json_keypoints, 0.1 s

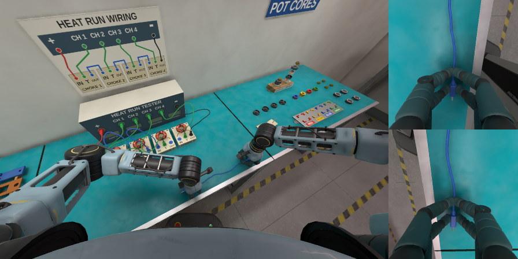R 397 -261 21, 0 0 -100, 91 42 0, 0, tips 19 -3 130, 19 6 132, -19 11 130, -19 -10 130. L 270 10 22, 0 0 -100, -90 -44 0, 0, tips 18 4 130, 19 -4 132, -19 -11 131, -19 10 131. Base. Head 0 53. Camera 128 -1 631, 60 0 -80, 0 -100 0
{"right": {"points": [396.9, -260.9, 140.9, 388.3, -265.1, 20.9, 406.4, -256.7, 20.9], "thumb": [19.1, -2.8, 130.0], "index": [18.6, 5.8, 131.6], "middle": [-18.6, 11.2, 130.3], "ring": [-18.6, -10.4, 130.2]}, "left": {"points": [269.7, 10.9, 141.9, 261.3, 6.1, 21.8, 279.3, 14.8, 21.9], "thumb": [18.3, 4.4, 130.2], "index": [18.6, -4.2, 132.2], "middle": [-18.6, -11.2, 130.7], "ring": [-18.6, 10.4, 130.8]}, "base": [0.0, 0.0, 0.000], "head": [-0.001, 0.920]}

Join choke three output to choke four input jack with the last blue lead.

{"right": {"points": [395.5, -256.8, 167.4, 388.3, -254.5, 47.2, 406.6, -246.4, 47.9], "thumb": [18.9, 32.7, 99.5], "index": [18.6, -42.3, 74.7], "middle": [-18.6, -36.6, 80.5], "ring": [-18.6, 36.8, 80.6]}, "left": {"points": [279.2, 21.9, 168.6, 270.4, 5.3, 49.7, 289.0, 12.6, 48.9], "thumb": [18.4, -31.7, 99.0], "index": [18.6, 45.0, 72.7], "middle": [-18.6, 37.2, 80.8], "ring": [-18.6, -38.4, 80.0]}, "head": [-0.002, 0.919]}
